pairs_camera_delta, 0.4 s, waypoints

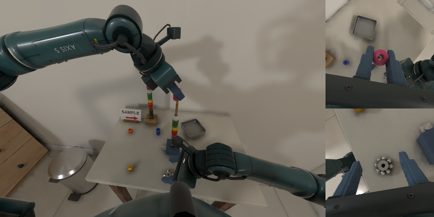R 24 220 438, -55 47 69, 38 -60 70, 64. L 45 -46 367, 54 47 70, 39 59 -70, 22. Base. Camera 511, 0 -76 -65

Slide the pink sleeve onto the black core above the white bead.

R: position x=+0 y=+0 z=+0 rotation rx=+0.0 ry=+0.0 rz=-0.1 | L: position x=+4 y=+10 z=+9 rotation rx=+0.1 ry=+0.0 rz=-0.1 grip=-21 | base forward=+0 left=+0 turn_left=+0.0
